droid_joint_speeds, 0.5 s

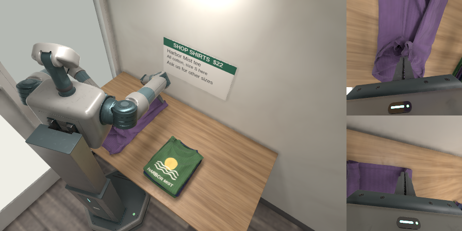R joints 74 9 -123 57 -107 74 -96, 696 -224 37, 7 -49 -87, -41 -81 42, 2. L joints 72 21 -121 128 -130 63 -62, 326 26 92, -5 -18 -98, 1 -98 18, 3. Torso joints 936. Base. Camera -431 -571 1319, 61 13 -78, 26 -97 4

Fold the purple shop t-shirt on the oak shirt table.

[-0.04, -0.05, -0.01, -0.10, 0.01, 0.03, -0.03, 1.00, -0.11, -0.04, -0.02, -0.12, -0.10, -0.07, -0.06, 0.96, 0.000, 0.000, 0.000, 0.000]
